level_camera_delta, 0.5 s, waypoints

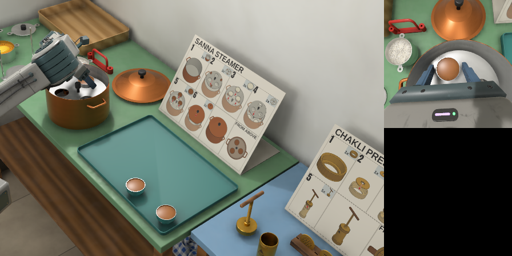R -282 1170 1648, 37 85 39, 70 2 -71, 69. Camera 1271, 5 64 77, 100 -8 0

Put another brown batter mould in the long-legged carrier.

R501476498499500500500
